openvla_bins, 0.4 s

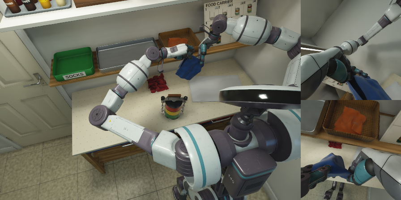R 329 -249 1140, -17 95 24, 0 -25 97, 0, tips 20 42 154, 30 60 154, 5 64 156. L 245 -272 1070, 70 6 71, -67 41 62, 0, tips 15 -50 153, 33 -56 153, 5 -67 157. Base. Camera 2036, -2 -58 -81

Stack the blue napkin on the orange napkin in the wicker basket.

129 127 127 133 129 127 0 128 128 128 128 128 128 128 128 128 128 128 128 127 126 125 0 128 128 128 128 128 128 128 128 128 128 128 128
